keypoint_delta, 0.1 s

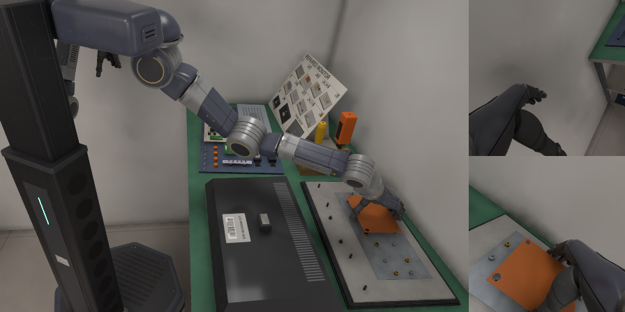R 461 651 676, 8 99 11, 98 -10 19, 96, tips 15 -21 119, 21 104 125, 4 101 125, -13 99 121, -28 98 106. L -473 486 1249, 0 100 0, -37 0 -93, 96, tips 15 12 123, 21 -106 124, 4 -106 125, -13 -107 122, -28 -104 102. Base. Camera 689, 4 57 82, 100 -7 0

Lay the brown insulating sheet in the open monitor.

R501500499503498501494500501t499503501i500497501m500497500r500498500l500500500 L500500500500500500500500500 B500500500
